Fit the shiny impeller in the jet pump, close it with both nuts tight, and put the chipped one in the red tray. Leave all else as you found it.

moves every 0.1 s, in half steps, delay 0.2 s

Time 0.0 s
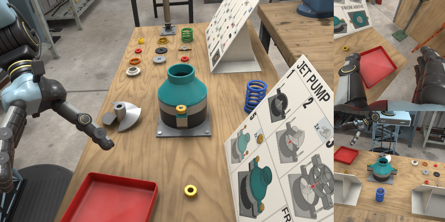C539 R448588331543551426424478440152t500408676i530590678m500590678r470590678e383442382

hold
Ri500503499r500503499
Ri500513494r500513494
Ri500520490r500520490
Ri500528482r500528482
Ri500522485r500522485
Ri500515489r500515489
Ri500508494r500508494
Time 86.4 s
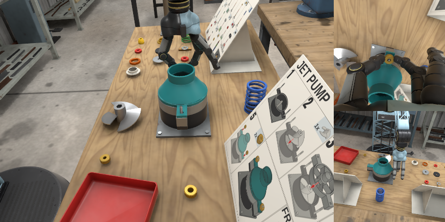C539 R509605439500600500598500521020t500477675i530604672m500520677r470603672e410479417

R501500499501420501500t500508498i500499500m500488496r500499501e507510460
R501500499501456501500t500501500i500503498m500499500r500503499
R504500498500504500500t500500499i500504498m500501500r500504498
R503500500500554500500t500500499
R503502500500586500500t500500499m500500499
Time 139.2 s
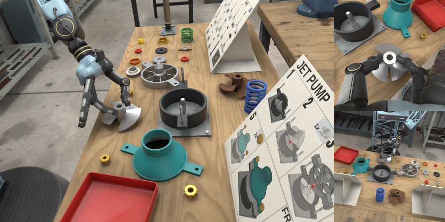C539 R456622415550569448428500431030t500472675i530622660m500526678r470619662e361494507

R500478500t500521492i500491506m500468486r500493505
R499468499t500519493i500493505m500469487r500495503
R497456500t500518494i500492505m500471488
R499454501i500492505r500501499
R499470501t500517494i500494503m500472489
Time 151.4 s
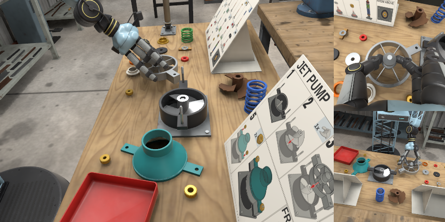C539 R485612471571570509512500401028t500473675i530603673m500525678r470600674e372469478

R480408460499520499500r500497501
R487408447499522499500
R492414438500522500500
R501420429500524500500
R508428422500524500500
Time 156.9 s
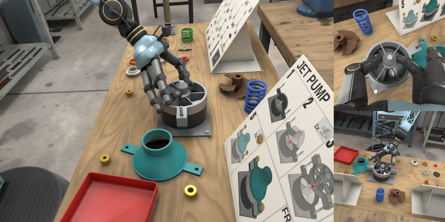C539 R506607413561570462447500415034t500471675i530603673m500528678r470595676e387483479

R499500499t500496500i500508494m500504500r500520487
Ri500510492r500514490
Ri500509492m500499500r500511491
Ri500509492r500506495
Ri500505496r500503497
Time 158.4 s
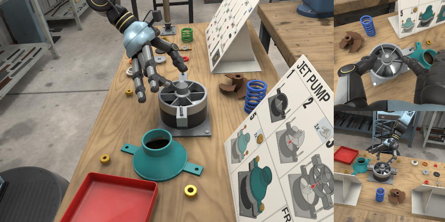C539 R501596413564569467455500411069t500453676i530623659m500545678r470625657e380472473

R455492449501462501500e496438376
R460496443501462501500e504456388
R464502439503462500500e511474403
R468506437503462500500e522490422
R475512436501462501500e532502428
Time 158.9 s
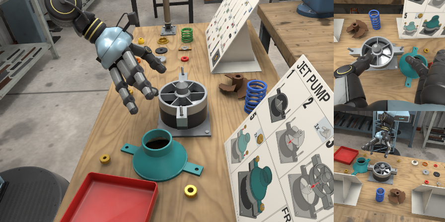C539 R489592401571569490488499401089t500443676i530623659m500555678r470625657e378454446

R480514434501462501500e536508424
R484516430501464501500e541516421
R488516428503464500500e547522421
R494518431503462500500e553532423
R501520429501462501500
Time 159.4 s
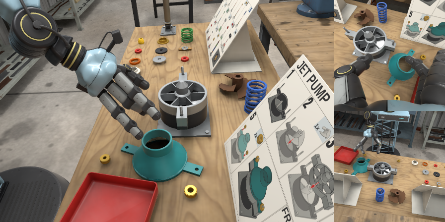C539 R483595384570569515521499402090t500442676i530623659m500556678r470625657e385455427

R509522429501462501500
R518524434500464500500
R522528447500470500500
R523528464501478499500
R515518481501488499500
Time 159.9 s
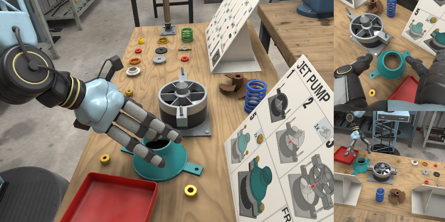C539 R485601367561570537553500415090t500442676i530623659m500556678r470625657e399466408

R505508491500494500500
hold
hold
hold
hold
R503532511
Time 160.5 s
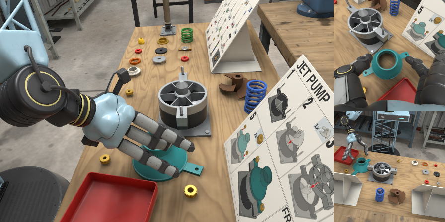C539 R487604364557570543560500420090t500442676i530623659m500556678r470625657e405473401

R505562518
R505564515e531540502
R500544506e524530501
R499522501e511516500
hold
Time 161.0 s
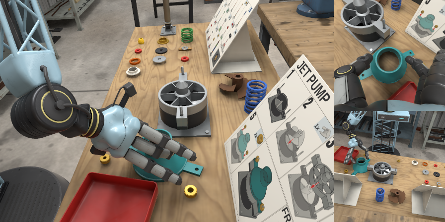C539 R488615366557570543560500420090t500442676i530623659m500556678r470625657e410478401

hold
Rt500502500i500502498m500498500
Rt500506500m500495500
Rt500509500m500491500
Rt500511500m500489500
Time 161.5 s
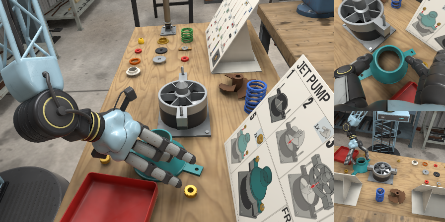C539 R488617366557570543560500420089t500443676i530622659m500555678r470625657e411481401

Rt500503500m500495500
Rt500514499i500500499m500479497r500495504
Rt500526495i500497502m500461489r500493506
Rt500535491i500494505m500449482r500493506
Ri500494505r500492506
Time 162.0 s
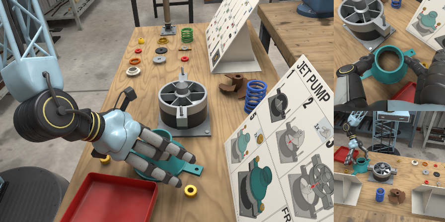C539 R488617366557570543560500420072t500451676i530620661m500546678r470623659e411481401

R500494500t500536491i500495503m500449482r500492506
R500488500t500534491i500496503m500451483r500492506
R500478500t500532492i500497502m500452484r500492505
R500470500t500531493i500494504m500453485r500492505
R499458499i500497502m500454486r500492505
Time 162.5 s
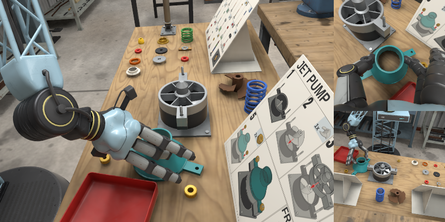C539 R488616366557570543560500420070t500453675i530611668m500546678r470611667e411480401

R499456499t500530493i500497502r500492505
R497470500m500455486r500492504
R499490501
hold
R500496500r500497501
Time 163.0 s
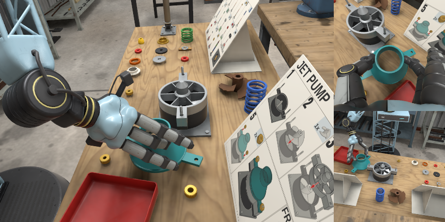C539 R488608366557570543560500420070t500453675i530606671m500546678r470599675e407474403

R494496503500502500500
R474492519500514500500
R446484540500526500500
R432472557500532500500
R436464568500536500500e426428567
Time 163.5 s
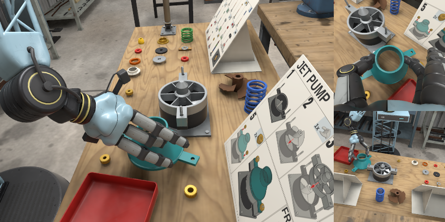C539 R484607369560570539554500416070t500453675i530606672m500546678r470595676e405472404

R448460572500536500500
R460454578500536500500
R477452571499534501500
R489452567499530501500
R501454564500528500500
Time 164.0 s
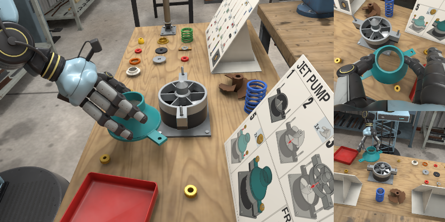C539 R471597387570569517524500403070t500453675i530606672m500546678r470595676e385453421

R509458558500526500500
R514460552500524500500
R523462549500524500500
R533462547500524500500
R542462545500526500500
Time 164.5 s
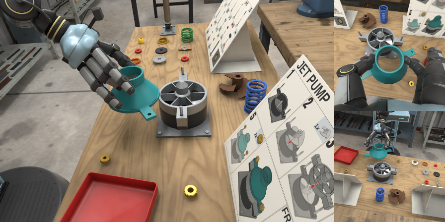C539 R472586402572569500499500400070t500453675i530606672m500546678r470595676e366443433

R555468544497528500500e489518572
R573472542497534500500
R587480536499536499500
R593492524499536499500
R588506506499534499500
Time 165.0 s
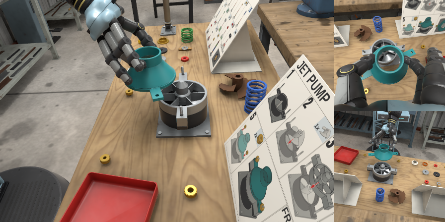C539 R486578413568570480472500404070t500453675i530606672m500546678r470595676e361446449

R576522498499528499500
R556528493497520497500
R532518492497512497500
R513504495
hold
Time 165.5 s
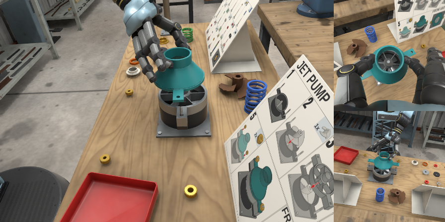C539 R505582414561570463448500414070t500453675i530606672m500546678r470595676e374465471

hold
hold
hold
hold
hold
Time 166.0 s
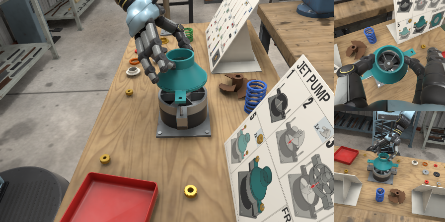C539 R506583414561570462448500415070t500453675i530606672m500546678r470595676e376468473

hold
R501508499
R501520499
R500522500
R499516501
R499510501
R500512500
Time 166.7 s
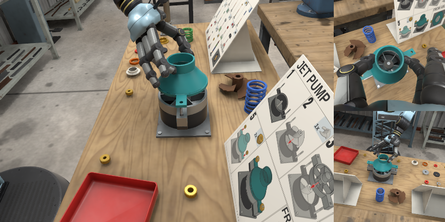C539 R506586413561570462448500415070t500453675i530606672m500546678r470595676e377470474

R500516500
R497518500
R499518499
R500516500
R500516500
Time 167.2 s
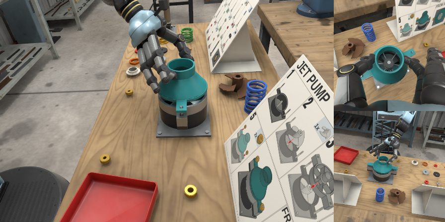C539 R506591413561570462448500415070t500453675i530606672m500546678r470595676e379472475

R497514500
R497508500
hold
R500502500500500500500
hold
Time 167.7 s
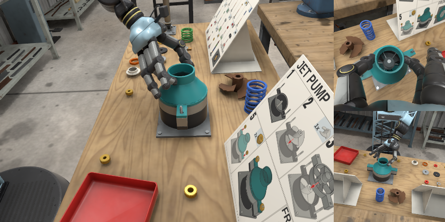C539 R506595413561569462448500415070t500453675i530606672m500546678r470595676e381475476

R500504500t500522496m500466492
Rt500508499m500488499
Rt500499500m500500501
Rm500501500
Rt500499500
Rt500499500
Rt500497500m500502500
Rt500493500i500506496m500506500r500510495
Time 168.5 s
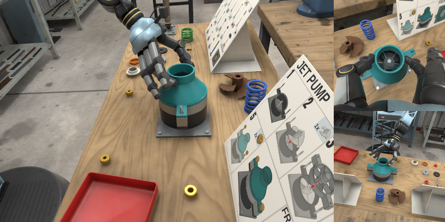C539 R506595413561569462448500415075t500450675i530606672m500549678r470595676e381475476

Rt500490500i500510493m500509500r500519489
Rt500493500i500513490m500506500r500520488
Rt500497501i500511491m500502500r500519487
hold
Ri500507494r500508493
Rr500504496
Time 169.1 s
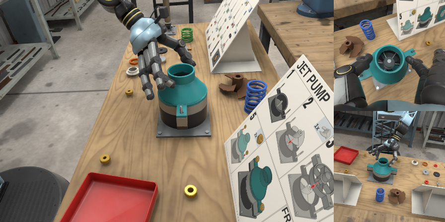C539 R506595413561569462448500415091t500442676i530619662m500556678r470618662e381475476

Rr500503498
hold
hold
R494466503t500502500m500497500
R487436505501498501500t500506500m500493500
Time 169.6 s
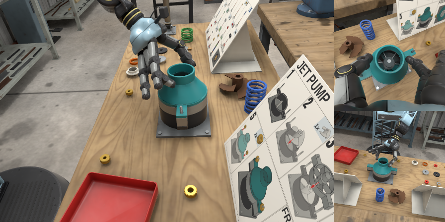C539 R506595413561569462448500415090t500442676i530624658m500556678r470625657e381475476

R479440496503488506500t500509500m500490500
R478466482503478508500t500511500m500489500r500501499
R481480477506476508500t500511500m500488500
R480488481506478508500t500511500m500488500
R480494484504480507500t500512500m500488500
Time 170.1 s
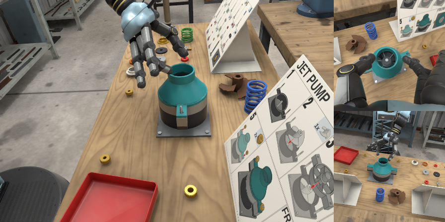C539 R502584412562572470457499410071t500451676i530624657m500545678r470624658e375462465

R481498482503482508500t500511500m500495500
R481498482504484507500t500506500m500495500
R484500485503484506500t500502499
R485502486503484506500t500505498i500498502m500490498r500499500
R485504486502484507500t500502500i500501499m500499500r500502498
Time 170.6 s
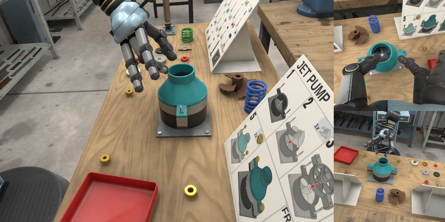C539 R497583407562577482472500404046t500464677i530624657m500533678r470623658e374450440

R484502485503486506500t500501500r500503497
R485504486503486506500
R485502486502486507500
R485504486502486507500i500503497r500504496
R485506486503484506500e494494428
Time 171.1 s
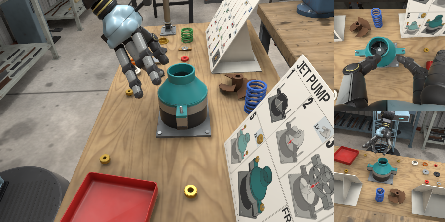C539 R493584404560580491486499401042t500466676i530622659m500531678r470622660e373445421

R485506486503484506500e495496429
R484506485503482508500r500504496e492498424
R482506481502482507500e492500424
R484508485502482507500
R484508488502484507500
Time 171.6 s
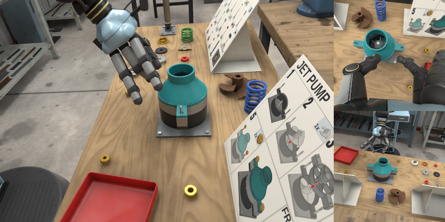C539 R489585400556583500500500400042t500466676i530622659m500531678r470622659e371444404

R482508481500482508500e494506439
R478510479499476510500e494508439
R477512478500474511500e495510438
R472516474500470511500e495512435
R471518470499466513500e496516431
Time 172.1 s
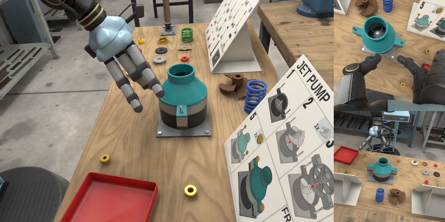C539 R484588396548587508518499402042t500466676i530622659m500531678r470622659e369445389

R471520470498466514500e498518435
R471522470496466513500
R469524471493464513500
R469522471493464513500
R471524473493466513500
